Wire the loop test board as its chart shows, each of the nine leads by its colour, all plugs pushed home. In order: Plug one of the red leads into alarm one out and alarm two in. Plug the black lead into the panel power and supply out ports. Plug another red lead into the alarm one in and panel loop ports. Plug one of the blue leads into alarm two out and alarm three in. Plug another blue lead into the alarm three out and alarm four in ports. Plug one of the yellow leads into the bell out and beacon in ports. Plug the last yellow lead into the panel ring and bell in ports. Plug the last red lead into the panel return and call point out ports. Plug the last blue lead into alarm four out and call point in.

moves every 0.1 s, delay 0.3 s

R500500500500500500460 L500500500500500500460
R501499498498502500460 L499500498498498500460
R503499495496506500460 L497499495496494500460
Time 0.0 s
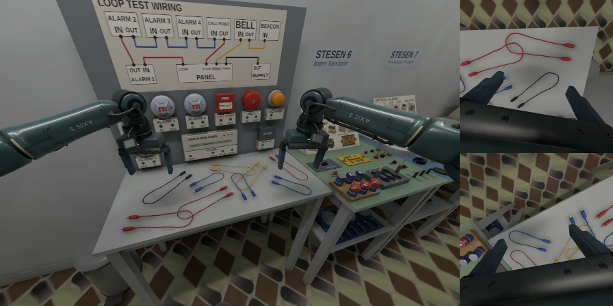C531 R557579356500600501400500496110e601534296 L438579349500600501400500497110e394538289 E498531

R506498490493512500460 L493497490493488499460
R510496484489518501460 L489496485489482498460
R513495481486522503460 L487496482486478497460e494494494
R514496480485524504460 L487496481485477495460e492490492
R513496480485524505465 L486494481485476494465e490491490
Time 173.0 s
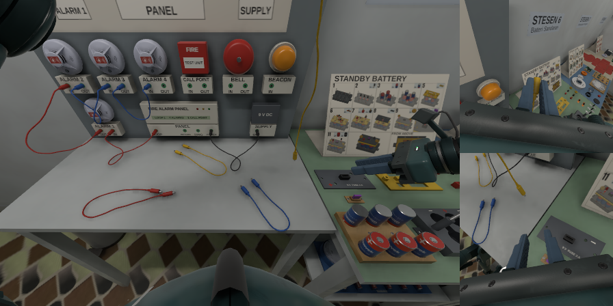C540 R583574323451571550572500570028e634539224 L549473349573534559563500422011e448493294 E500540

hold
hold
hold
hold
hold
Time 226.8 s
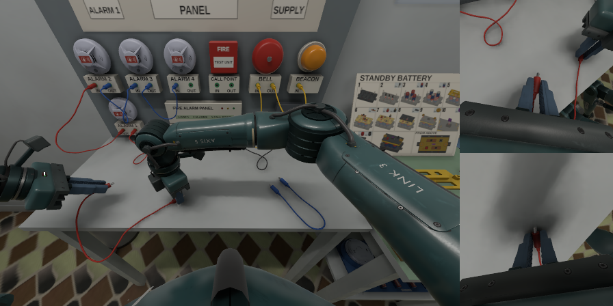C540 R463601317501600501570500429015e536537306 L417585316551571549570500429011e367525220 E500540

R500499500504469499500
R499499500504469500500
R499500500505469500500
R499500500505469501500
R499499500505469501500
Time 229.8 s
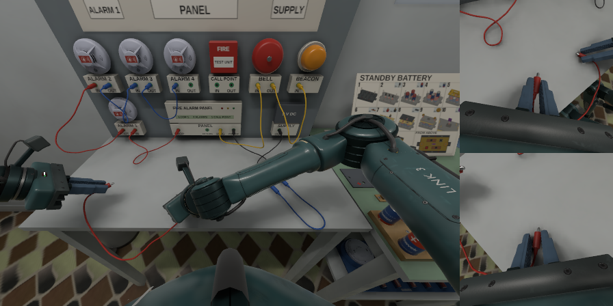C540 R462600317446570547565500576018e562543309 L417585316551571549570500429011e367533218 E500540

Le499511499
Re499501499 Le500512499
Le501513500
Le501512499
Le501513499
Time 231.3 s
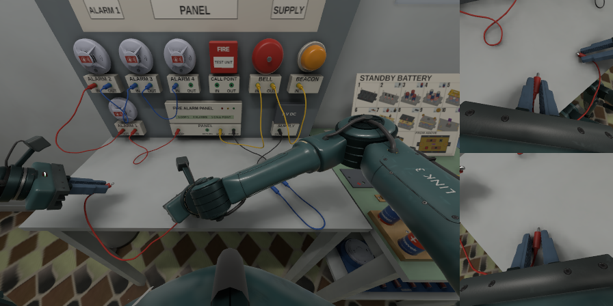C540 R462600317446570547565500576018e562544309 L417585316550571549570500429011e368555217 E500540

hold
R500502500499500500491
R500502500499500500491
R500502500499501499493
R500502500499501499494
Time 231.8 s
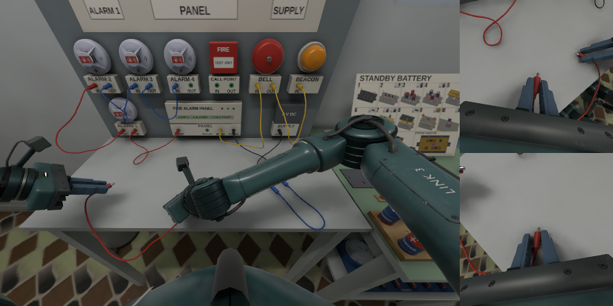C540 R462600317446570547565500576018e562544309 L417585316550571549570500429011e369560218 E500540

R499502500499500500494
R499498500499500500494 L500498500
R500492500 L500496501e498494501
R502480502500502500500 L502492503500499500500e496489502
R505471505500504500500e502478500 L504488505500497500500e495484504
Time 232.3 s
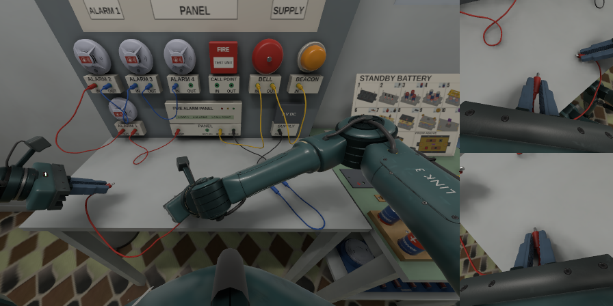C540 R462600317446570546565500576012e562544309 L417585316550571550570500429011e369560218 E500540

R510465510500508499500e504474499 L510484511500492500500e494481511
R516460515500513499500e508474498 L516483517500488500500
R522458519500516500500e509474496 L521484522500486500500
R527459521501517500500e514475495 L526487524500484500500
R531462523500517500500e518478494 L530492525500484500500
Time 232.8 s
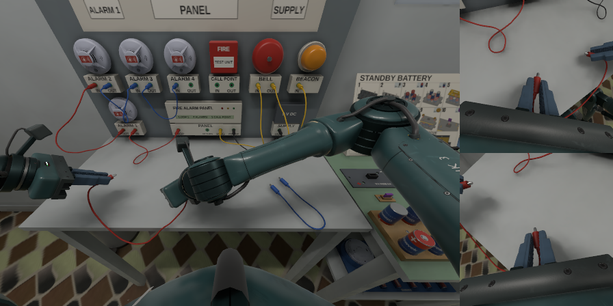C540 R466586320451571551572500569012e564535309 L420579320546571553576500435011e367553221 E500540

R533465524500516500500e518478492 L532495526501485500500
R535465524500516500500 L535498526501486500500e510466557
R536466523500515500500 L536500525500486500500e517468560
R536466524501515499500 L537500525500486500500
R536467524501515499500 L535499526501486500500
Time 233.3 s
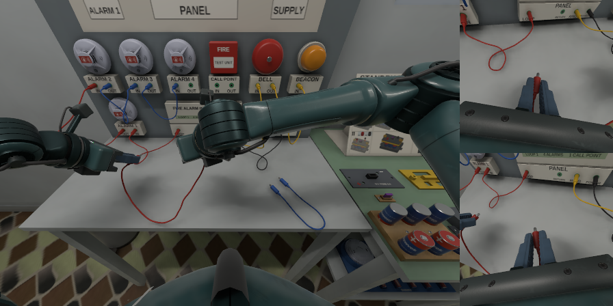C540 R482564332469570564590501544012e572522306 L436574333529571564591501459011e366536242 E500540

R536467524500515500500 L535500525500486499500
R536467524500515500500 L536500526500486499500
R535468523501513500500 L535501526500487500500e545486547
R533470522501512500500 L533504527500489500500e547490541
R532474522500509500500 L532508531501492500500e544498535
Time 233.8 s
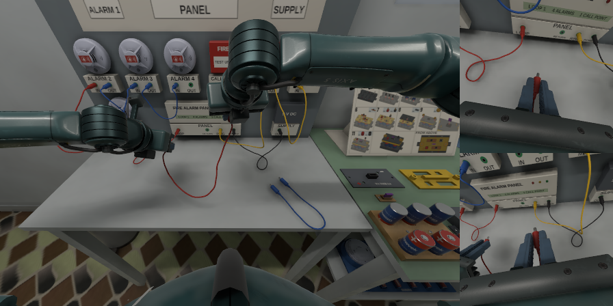C540 R502545344488570570599500516012e582513300 L457574347512571569599500484011e381521275 E500540

R528480521500505499500 L529514534501496500500e539506529
R522487522 L523516535500498500500
R516495523501501500500 L516517535
R509504525 L508516532
R503510525 L502514528501501500500
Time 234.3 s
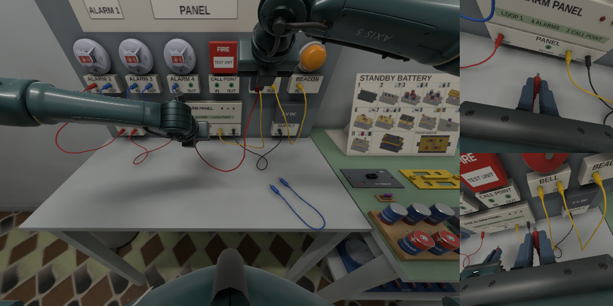C540 R519531356500570571600500500012e589509296 L474579364501571571600500499011e405518297 E500540

R500509519 L499510521
R500506512 L498506513
R500502506 L498503506
R500501502
hold
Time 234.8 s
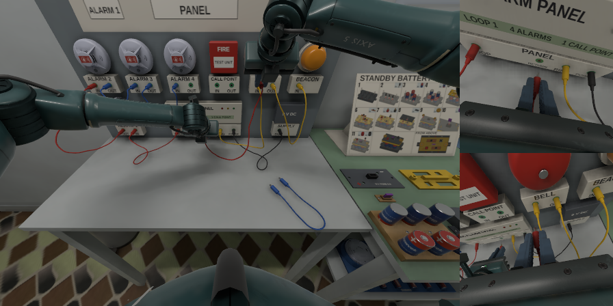C540 R523534368501570572600500499012e589512297 L478586379500571571600500499011e415525303 E500540

hold
L500500505
L500500509e505497501
L500500510e506499502
L500499511e505501502
L500500510
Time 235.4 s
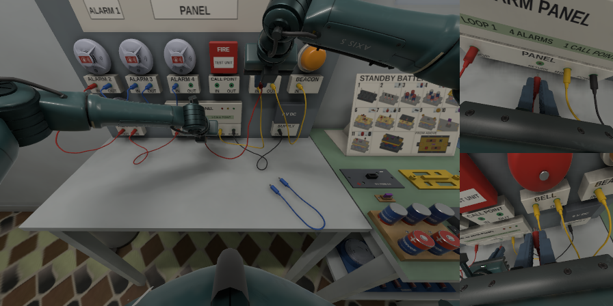C540 R523535369501569572600500499012e588513298 L478587381501571571600500499011e416526304 E500540

L500500509
L500499508
L500499510
L500499511
L500499511
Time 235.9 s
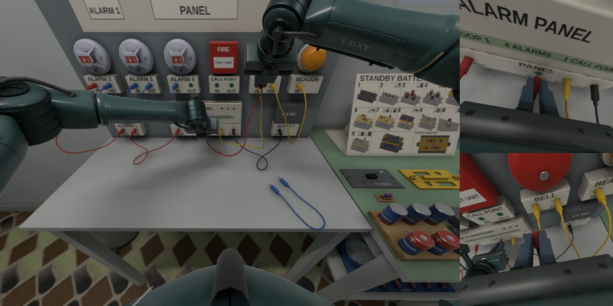C540 R523535369501569572600500499012e588513298 L478587386500571570600500499011e419527305 E500540

L500499508
hold
hold
L500499504
L500500502502500500517
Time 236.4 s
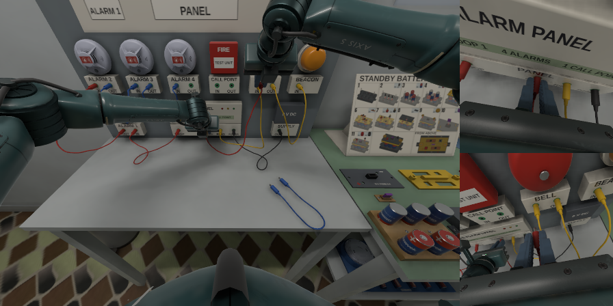C540 R523534369501569572600500499012e588513298 L478587388500572570600500499012e420527306 E500540

L500500501
L500500501
hold
R499500500 L499499499
R494501502 L500496495
R487501503 L500491490
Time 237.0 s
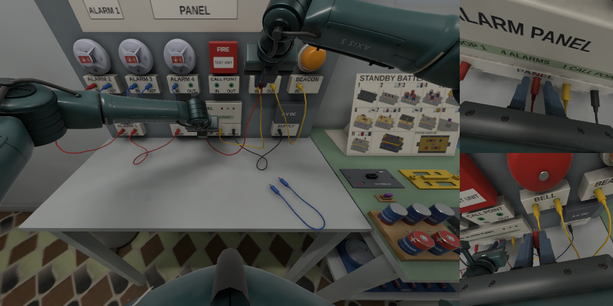C540 R523535369501570572600500499012e588513298 L478587388500571571600500500029e420527306 E500540

R476502505 L499485482
R468504508 L498481474
R465506511 L494482466e479483487
R468507513 L490485459e475484484
R477508515 L486489454e470487481
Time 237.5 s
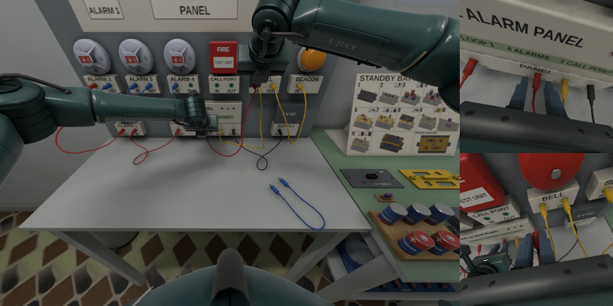C540 R517535371501570572600500499012e583513300 L478583383500570571600500499029e417525304 E500540

R486509516 L482491454499500500500e469489479
R494508513 L477490464
R498506509 L474489476499500500500
L477490490
R501501501 L483492499
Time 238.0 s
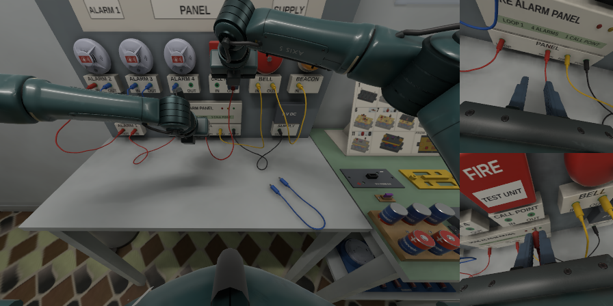C540 R503539378501570572600500499012e567514304 L471575361501570571600500499029e403517295 E500540

L491496502
hold
hold
L500500500
hold
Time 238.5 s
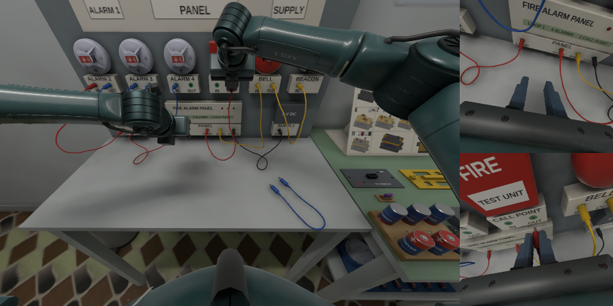C540 R502541381501569572600500499012e566515305 L461570355501571571600500499029e393516287 E500540

hold
R500500504
R500500509
R499501511
R499501511
R500500509
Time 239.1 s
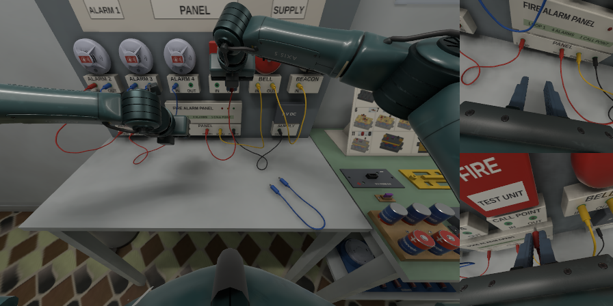C540 R502541381501569572600500499012e566516305 L461570355501571571600500499029e393516287 E500540

R500500508
R500499508
R500499510
R500499511
R500499511
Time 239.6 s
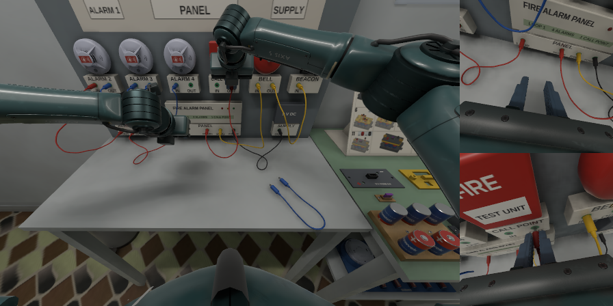C540 R502541387501570572600500499012e563517306 L461570355501571571600500499029e393516287 E500540

R500499508
hold
hold
R500499504
R500500501502499501516
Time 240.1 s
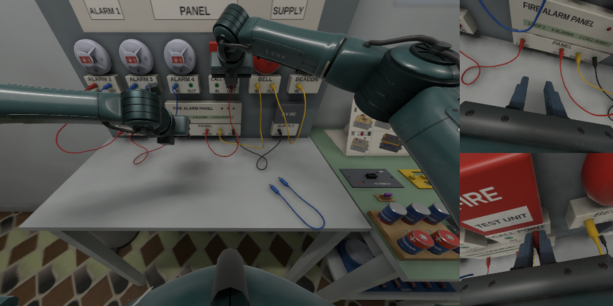C540 R502541389501571571600500499012e560517306 L461570356501571571600500499029e393516287 E500540

hold
R500500500500500500500
hold
R500499499 L500500499
R500496496 L505502495
R500491491 L510503489
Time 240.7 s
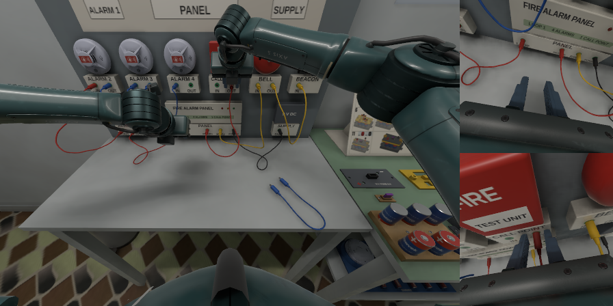C540 R502541389500570571600500499028e562517306 L461570355501571571600500499029e393516287 E500540

R502485483500499500500 L518506480
R504482475500498500500 L522508475e513494509
R513483470500494500500 L519506478
R521487468500489500500e545492488 L513504485
R529491466499485500500 L507503492
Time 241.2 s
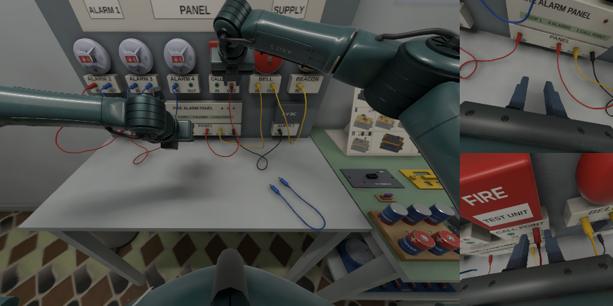C540 R503537384500570571600500500028e564515305 L465572350501571570600500499029e395516289 E500540

R534494464499482500500
R536496463499481500500
R536499463499481500500
R532508467499483500500
R530518470499485500500
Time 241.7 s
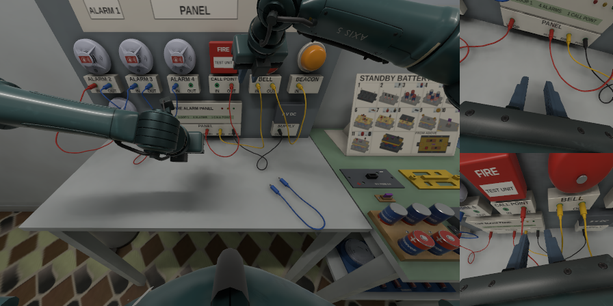C540 R515531366484570570598500522028e589513297 L471574343501571571600500499029e400515292 E500540

R525530475499486500500
R522540478499488500500
R521545479499489500500
R521545478500489500500
R520546478500489500500e523520464
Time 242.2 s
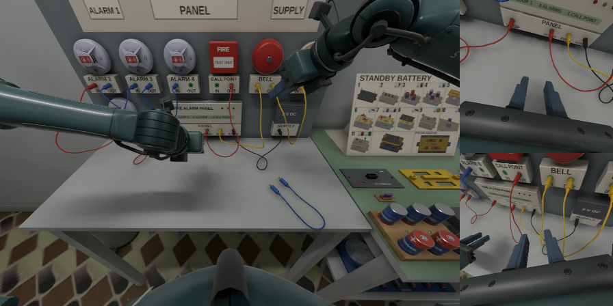C540 R532538349464570561586500551028e614524282 L471574343501571571600500499029e399515292 E500540

R520545479499490500500e521517463
R520545480499490500500e517516464
R520545479500490500500e513512464
R520544479500490500500
R518539481500490500500
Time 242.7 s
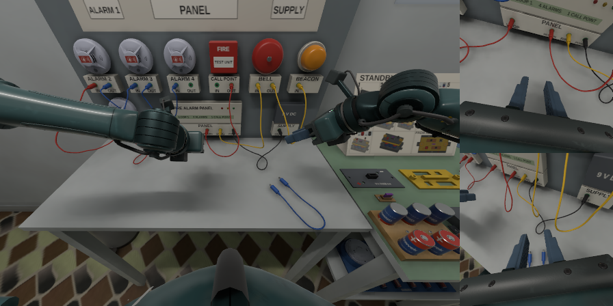C540 R543563337452571553574500567028e628537263 L471574343501571571600500499029e399514292 E500540

R514529486500493499500
R509519491499496499500
R504509496499497500500
hold
R501501500500500500500
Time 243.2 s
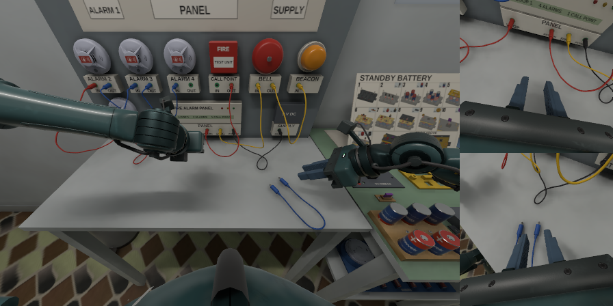C540 R553584326444571544561500579028e633542246 L471574343501571571600500499029e399514292 E500540

R500500500
hold
R499501501500500500510
R494506504
R489511507
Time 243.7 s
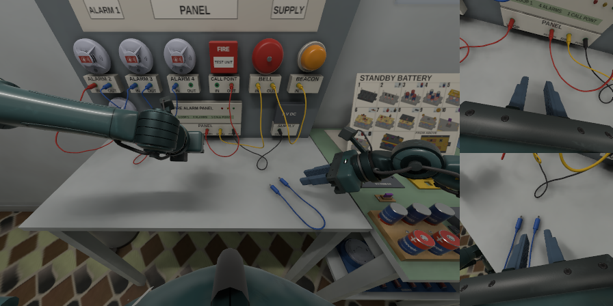C540 R554587325443571542559500580028e634542245 L471574343501571571600500499029e399514292 E500540

R482518511500499500500
R479522514
R482521512
R487518508500499500500
R493513504
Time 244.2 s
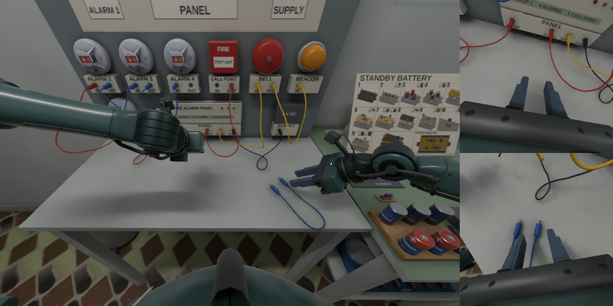C540 R548593329443571541558500581038e632544252 L471574343501571571600500499029e399514292 E500540

R498508501
R500504501
hold
hold
R500502500499501500463
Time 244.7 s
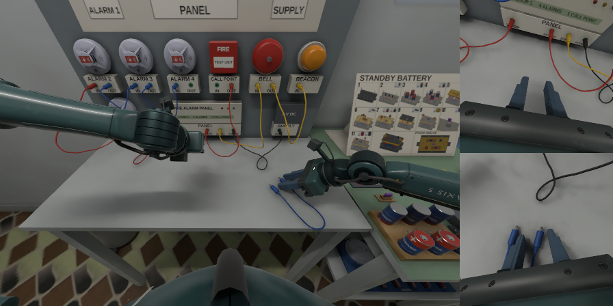C540 R543600332442571541558500582037e629547260 L471574343501571571600500499029e399514292 E500540

hold
hold
R498502498499499500500
hold
hold
R500499499 L503500497499499500500
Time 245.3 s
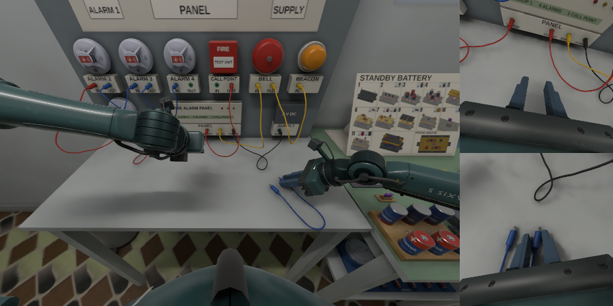C540 R543600333443571542559500581016e629547260 L471574343501571571600500499029e399514292 E500540

R500494499 L507501491498498500500
R505485502500501500500 L514502483496495500500
R513477506500504500500 L523503476493491500500
R524475510500507500500 L532503477490487499500
R536477514500509500500 L538503482487484498500e551494520
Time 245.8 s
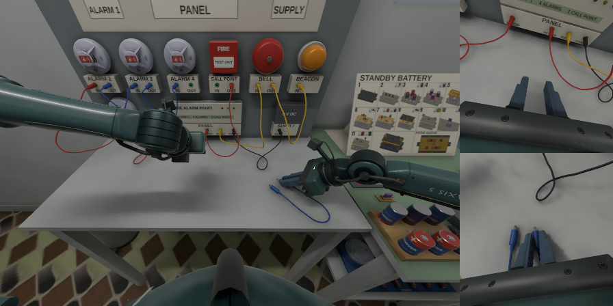C540 R543599332442571541558500581011e629547260 L473574341500572569600500500029e401514293 E500540

R537481514500509500500 L542503488486481497500e554498518
R528487511501508500500 L546503492485479495500e555504515
R517493506500505500500 L547503493485478494500
R507497502500502500500 L546502494486478493500
L546503494487479492500
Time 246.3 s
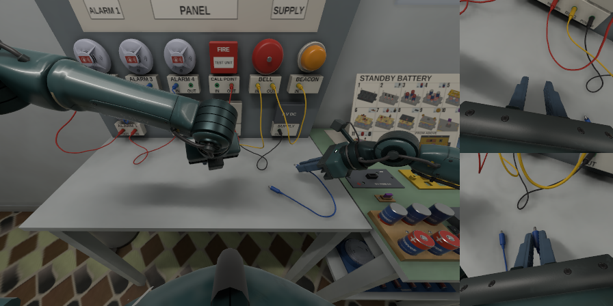C540 R557587338448571548568500573011e632543253 L490576331486584552596500527029e425512303 E500540

L546503494488479491500
L546504494489479490500
L543506494491481489500
L540509493492484489500
L535513493493488490500
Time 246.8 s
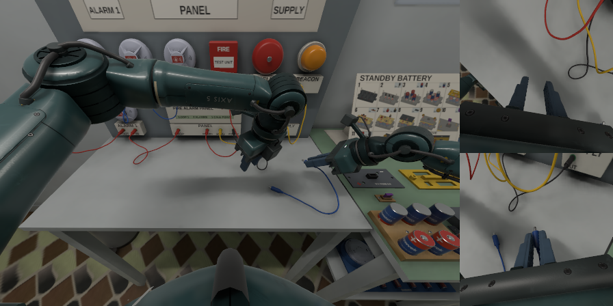C540 R562585339451571550571500570011e633542250 L516577327483597519577501564029e451518306 E500540

L526513494495493493500
L517511496497497495500
L509507498499499497500
hold
hold
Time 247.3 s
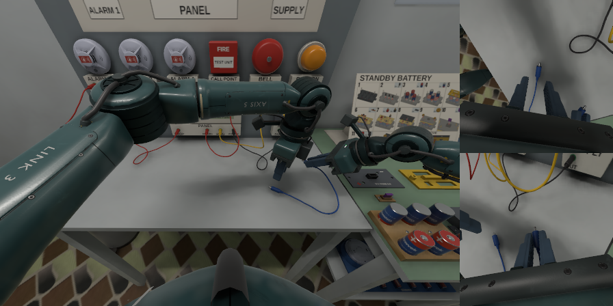C540 R562585339450571550571500570011e633542250 L536583323497600501557501582029e464526306 E500540

L500500500
hold
L499504500500499500500
L497511501500498500500
L496519503500497500500
L495527505500497500500
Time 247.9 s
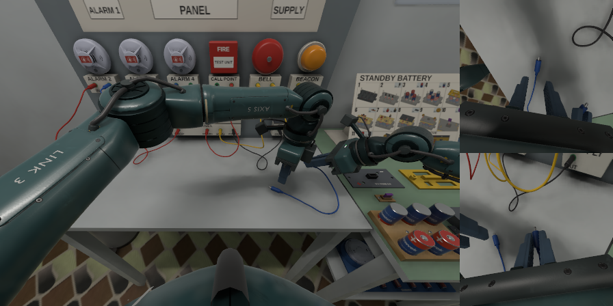C540 R562585339450571550571500570011e633542251 L539585322500600500556500583029e465528306 E500540

L494530504500497500500
L496526503
L497518502501506500486
L499510502501516501500
L500504501502524502500
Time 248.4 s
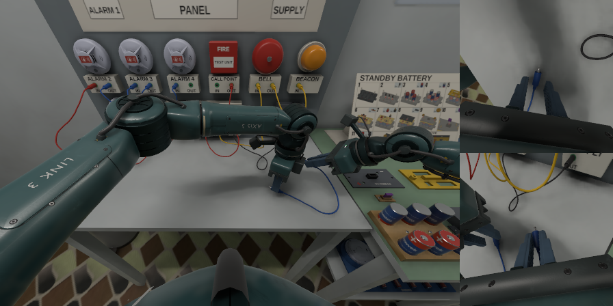C540 R562585339450571550571500570011e633542250 L536597324500600500552500586029e464533307 E500540

L500501500503528503500
L500500500503531503500
L501500500502532502500
L501499500503531501500
L501499500504531501500
